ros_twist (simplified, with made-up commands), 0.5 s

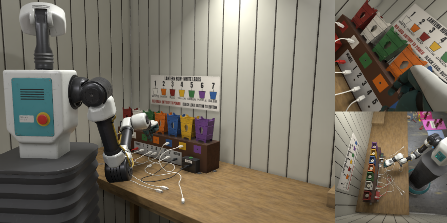R 541 -309 162, 47 -19 -86, 87 -4 48, 11, tips 15 29 125, 15 65 125, 7 43 74, -10 41 66, -22 39 59. Base. Camera -1031 -527 530, 99 8 -14, 8 -100 0

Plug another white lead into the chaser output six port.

twist: {linear: {x: -0.045, y: 0.015, z: -0.102}, angular: {x: -0.76, y: 0.13, z: 0.80}}
gripper: {position: 0.011}
thumb: {thumb_x: 0.000, thumb_y: 0.000, thumb_z: 0.000}
index: {index_x: 0.000, index_y: 0.000, index_z: 0.000}
middle: {middle_x: 0.000, middle_y: 0.000, middle_z: 0.000}
ring: {ring_x: 0.000, ring_y: 0.000, ring_z: 0.000}
little: {little_x: 0.000, little_y: 0.000, little_z: 0.000}
cmd_vel: {linear: {x: 0.000, y: 0.000}, angular: {z: 0.000}}
